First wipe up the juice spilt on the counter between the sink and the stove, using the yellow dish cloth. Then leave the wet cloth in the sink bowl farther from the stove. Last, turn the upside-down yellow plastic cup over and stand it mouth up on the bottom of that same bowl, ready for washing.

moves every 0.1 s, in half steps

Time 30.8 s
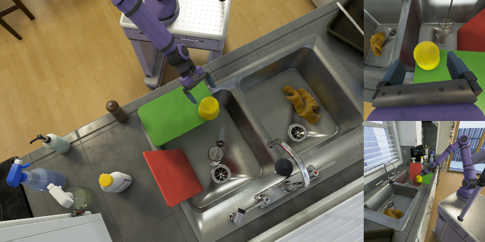C574 R512772350553559439424500435094e425673430

R515546484495500496500
R521552477494500495500
R522550476
R522542476498500497500
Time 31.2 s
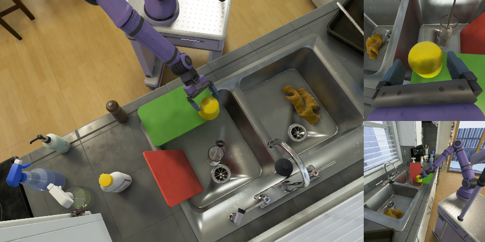C574 R517782345554556437424500435094e422684416

R520532480
R515524484
R509510491
hold
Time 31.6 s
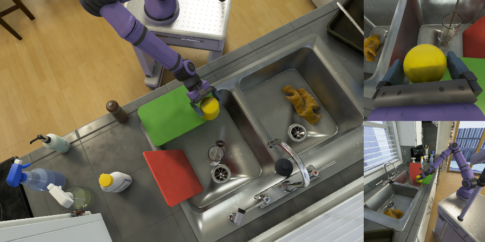C574 R519787341555555437424500435094e423690409

hold
R501498504498500501497
hold
R501498502500500500497
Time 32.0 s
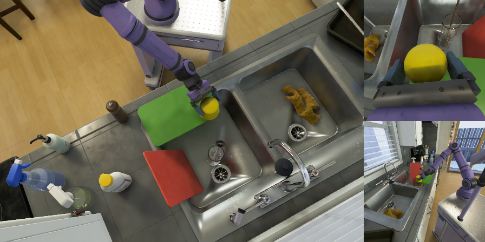C574 R519787342555555437424500435088e424690409

hold
R501498502500500500497
hold
R500498503500500500497
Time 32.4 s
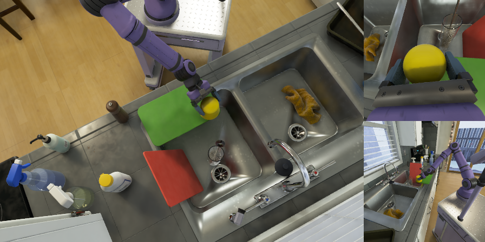C574 R519787342555555437424500435083e424690409

hold
R501498502500500500497
hold
hold
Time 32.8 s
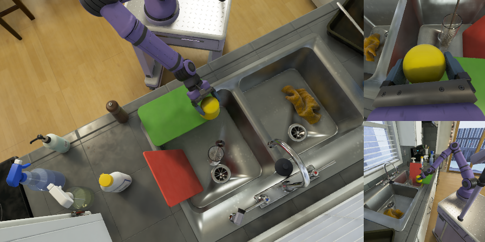C574 R519787342555555437424500435082e424690409

hold
hold
R500498503
hold
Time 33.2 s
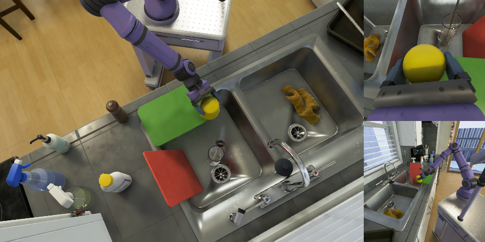C574 R519787342555555437424500435082e423690409

R498498501
hold
hold
hold
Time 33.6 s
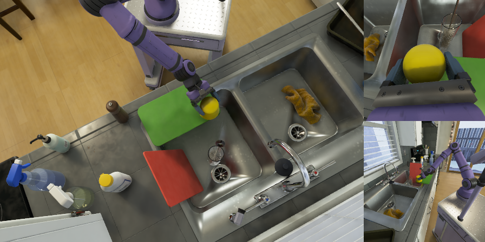C574 R519787341555555437424500435082e423690409

R495484504504498505500
R490472503510494510500
R484464502516490518500
R478462501520488525500
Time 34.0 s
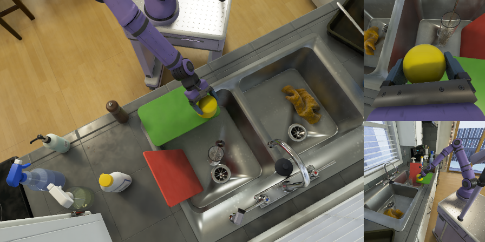C574 R516782341552565445428499431082e429682416

R478466504523488528500
R476476505521488529500
R477488502520488530500
R477498502518488531500e587476524
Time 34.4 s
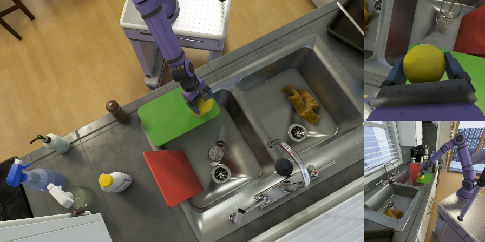C574 R511778342540583461436495424082e450668428

R478504504516488533500
R475506503516490533500
R477504502518490534500
R477504502518488534500
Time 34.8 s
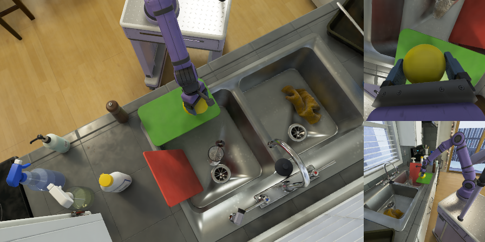C574 R506779342522594475444491418082e464667430

R478504504518488531500
R475504503518488531500
R475504503516488533500
R478502504516490533500
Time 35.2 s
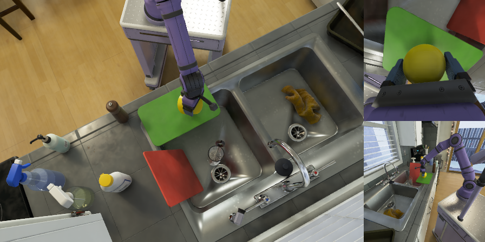C574 R501780342500599488454489412082e472669427

R478500504518490531500
R477502502518488531500
R477502502516488533500
R477500502516488533500e524522475
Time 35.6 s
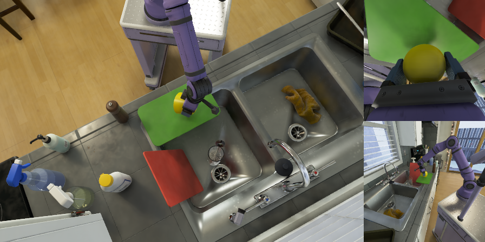C574 R496781342477597500465491407082e479673423

R477498502518488531500
R477500502518488531500
R477500502516488533500
R477502502516490533500
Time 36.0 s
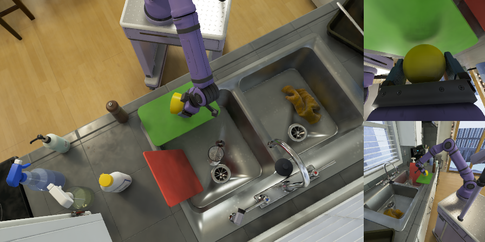C574 R490782342454588509475497403082e484678419

R481512501514492529500
R486522501510494525500
R490528503507496520500
R495530504505498516500
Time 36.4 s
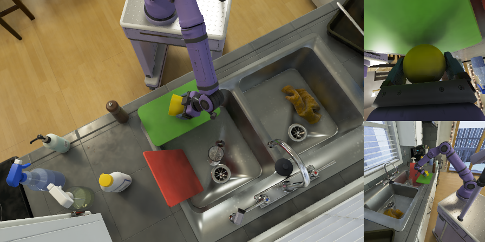C574 R488787342439578513479500402082e490684414

R498520504
hold
R500498503500500500500
hold
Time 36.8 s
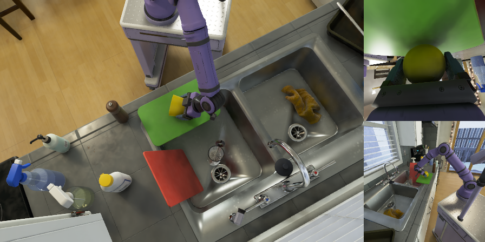C574 R487789342437577513479500402082e492686412

hold
R500504503
R500510503500500500512
R498508501
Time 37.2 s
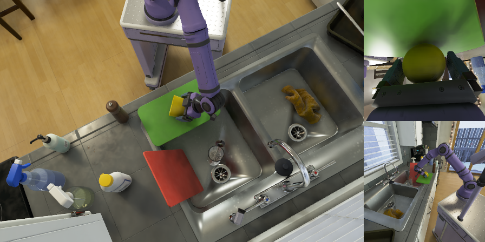C574 R487790342437577514479500402094e492686412

R500502500
hold
hold
hold
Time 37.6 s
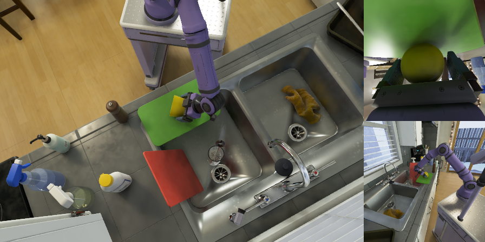C574 R488791342437577514479500402094e492687411

R502478503497500492500
R502458503495500484500
R501438504496500474500
R498430504492500466500
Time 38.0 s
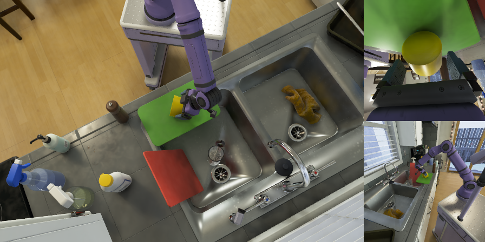C574 R488781342449585511479500402094e487681416

R492440506490500463500
R485462511492500461500
R479480515493500463500
R477488517492500461500
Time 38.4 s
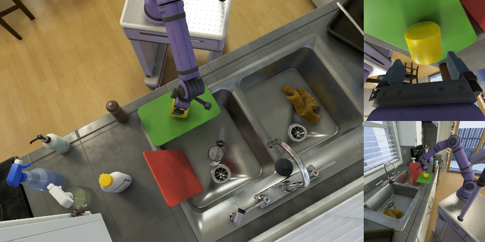C574 R485774344475597505479500402094e475671425

R477492519492500461500e436472532
R476490518492500461500
R476490518492500461500
R476490518492500461500
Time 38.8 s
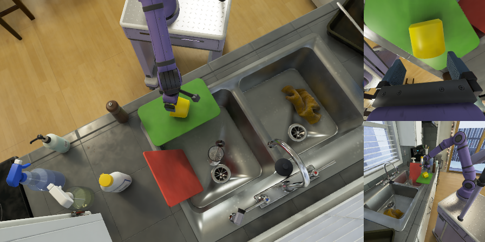C574 R480772348503600499479500402094e462666432

R477490519492500461500
R477488517492500461497
R477488517492500461500
R477488519492500461497
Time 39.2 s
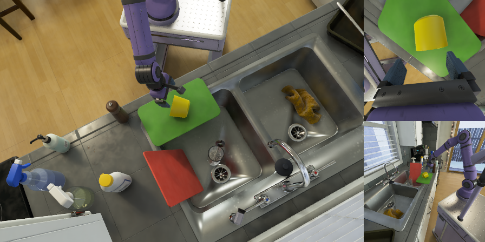C574 R475770351531595493479500402088e451663438

R481494519492502461500
R487504517490504463497
R493518515490506463500
R501530514490506463497
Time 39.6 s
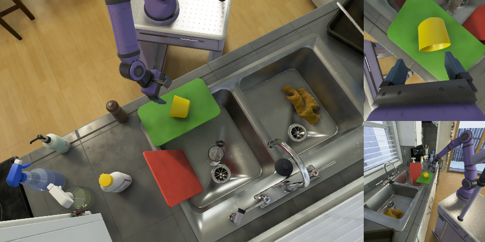C574 R472773354555582485476499403082e439663440

R507540512488508464500
R511542512488510467497
R510532510491508474500
R506522508494506482497e445528486
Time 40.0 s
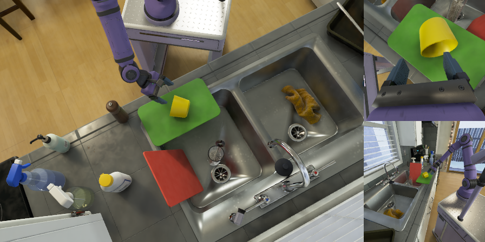C574 R474781356571567477470499405076e425669436

R504510505497502490500
R502502503499500496497
hold
R501498502500500500497
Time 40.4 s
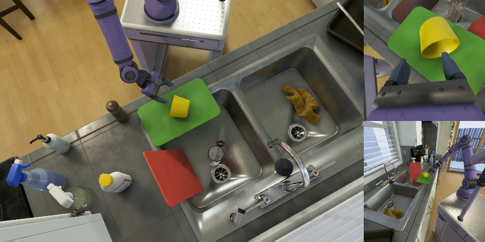C574 R474782356573564476469499405070e420672435

hold
R501498502500500500497
hold
R501498502500500500497
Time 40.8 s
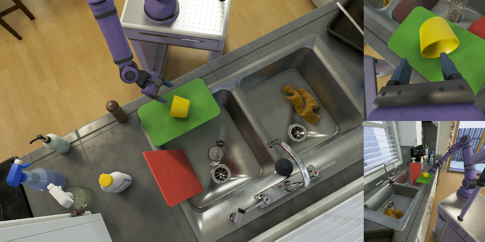C574 R474782356573564476469499405064e420672435

hold
R501498502500500500497
hold
R501498504500500500497
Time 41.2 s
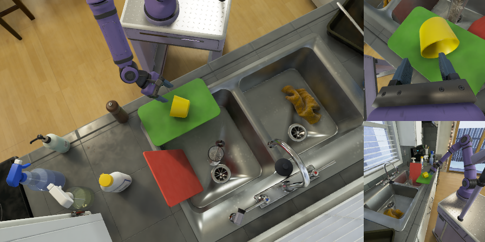C574 R474782356573564476469499405058e420672435

hold
R501498502498500501497
hold
R501498502500500500497
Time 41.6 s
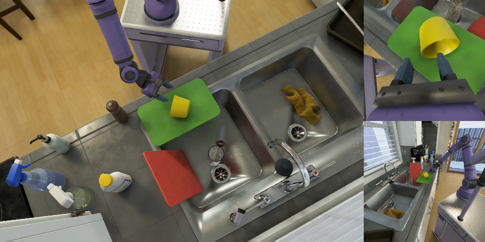C574 R474782356572564475469498405052e420672435

hold
R501498502500500500497
hold
R501498502500500500497
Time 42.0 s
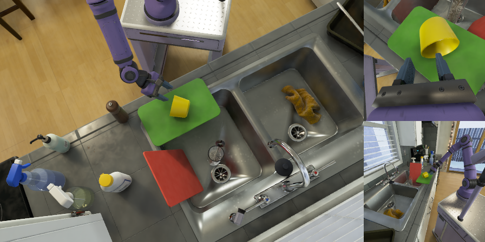C574 R474782356573564476469499405046e420672435

hold
R504500502500500500497
R513508501
R520514497500500500497
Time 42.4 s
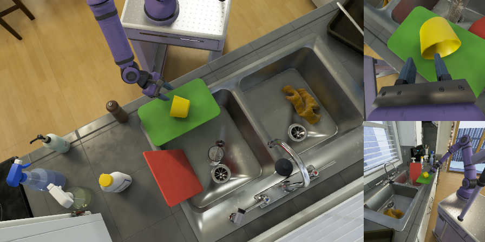C574 R476783356573564476469499405040e420672434

R524518495
R525518494500500500497
R528518494
R526518496498500501497
